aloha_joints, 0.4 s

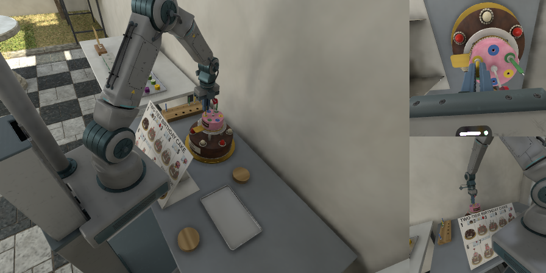R joints -9 32 -3 108 2 40 -71, 547 57 256, 0 0 -100, 97 -24 1, 6. Torso joints 608. Base. Camera -86 -489 882, 54 46 -70, 69 -72 6
[-0.156, 0.558, -0.049, 1.877, 0.035, 0.703, -1.237, 0.05, 0.608, 0.000, 0.000, 0.000]

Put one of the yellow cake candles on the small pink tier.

[-0.156, 0.557, -0.049, 1.877, 0.035, 0.703, -1.237, 0.16, 0.608, 0.000, 0.000, 0.000]
